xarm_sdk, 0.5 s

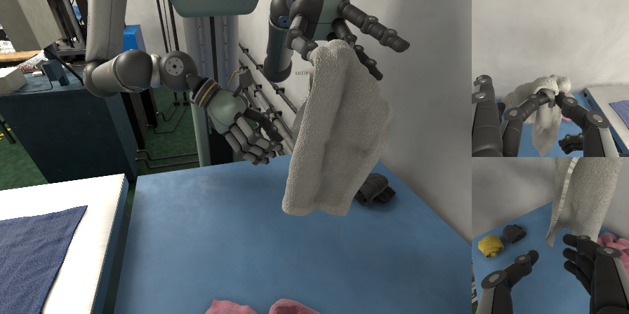R 522 45 1094, 45 72 -53, 84 -54 -1, 36, tips 0 -27 145, 23 27 146, 0 27 147, -23 28 146. L 580 94 1275, 91 -23 -35, -22 -97 6, 3, tips 0 15 144, 23 -89 140, 0 -6 146, -23 -77 145. Base. Camera 904 -99 1378, -77 14 -62, 19 98 -2
right.set_servo_cartesian([522.2, 44.6, 1093.7, -178.9, -58.0, 56.3])
right.set_gripper_position(240)
right.move_thumb(0.0, -26.7, 144.6)
right.move_index(23.0, 27.0, 146.2)
right.move_middle(0.0, 26.6, 146.5)
right.move_ring(-23.0, 27.7, 146.3)
left.set_servo_cartesian([579.9, 93.9, 1274.9, 170.5, -69.4, -3.7])
left.set_gripper_position(18)
left.move_thumb(0.0, 14.9, 144.5)
left.move_index(23.0, -88.6, 140.3)
left.move_middle(0.0, -5.5, 146.2)
left.move_ring(-23.0, -77.4, 145.0)
base.move(0.0, 0.0, 0.0)

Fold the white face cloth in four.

right.set_servo_cartesian([538.7, 69.0, 1067.3, -178.5, -57.9, 52.3])
right.move_thumb(0.0, -27.5, 145.2)
right.move_index(23.0, 26.3, 146.3)
right.move_middle(0.0, 26.0, 146.6)
right.move_ring(-23.0, 25.8, 146.4)
left.set_servo_cartesian([579.8, 93.8, 1275.1, 170.5, -69.5, -3.8])
left.set_gripper_position(0)
left.move_thumb(0.0, -9.0, 132.3)
left.move_index(23.0, -88.4, 140.1)
left.move_middle(0.0, 29.2, 122.4)
left.move_ring(-23.0, -78.3, 144.6)
base.move(0.0, 0.1, 0.0)
